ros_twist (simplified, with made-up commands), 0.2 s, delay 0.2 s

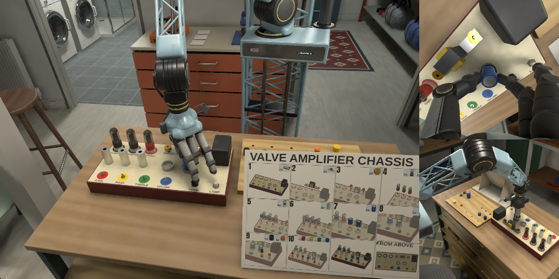R 738 -161 107, 3 5 -100, 58 81 6, 28, tips 0 -27 175, 30 99 175, 0 25 177, -30 95 176. Base. Camera 1363 160 708, -74 -29 -61, -33 94 -5

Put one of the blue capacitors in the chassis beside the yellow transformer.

twist: {linear: {x: -0.003, y: 0.001, z: 0.008}, angular: {x: 0.00, y: 0.00, z: 0.00}}
gripper: {position: 0.020}
thumb: {thumb_x: 0.000, thumb_y: -0.087, thumb_z: 0.026}
index: {index_x: 0.000, index_y: -0.006, index_z: 0.000}
middle: {middle_x: 0.000, middle_y: 0.131, middle_z: 0.055}
ring: {ring_x: 0.000, ring_y: 0.000, ring_z: 0.000}
cmd_vel: {linear: {x: 0.000, y: 0.000}, angular: {z: 0.00}}
